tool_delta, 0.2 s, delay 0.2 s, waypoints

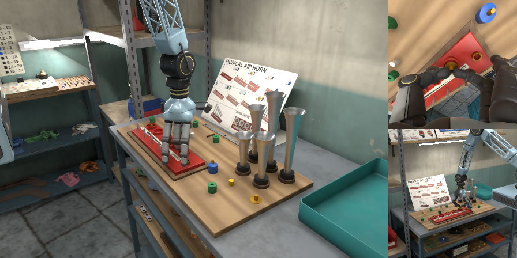R -57 452 848, 0 100 -1, -23 -1 -97, 4, tips 0 -16 158, 30 95 176, 0 11 160, -30 96 176. Base. Camera 523, -2 42 91, 100 4 0

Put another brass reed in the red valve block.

R501499508500500500496t500505497i500500500m500492496r500499500 B500500500
